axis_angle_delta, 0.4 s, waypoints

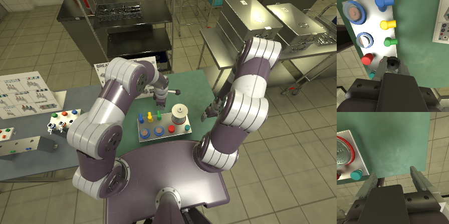R 295 -343 144, 0 -1 -100, 0 -100 1, 94. L 417 -59 194, 1 0 -100, 95 -31 1, 32. Base. Camera 6 -15 884, 46 -9 -88, -20 -98 0

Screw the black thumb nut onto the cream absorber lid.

right position: 0.0 0.0 0.0; rotation: 0.13 -0.77 0.62 0.5; gripper: 9.4
left position: -3.6 -6.5 3.1; rotation: -0.03 0.04 1.00 15.0; gripper: 2.2
base: 0.0 0.0 0.0
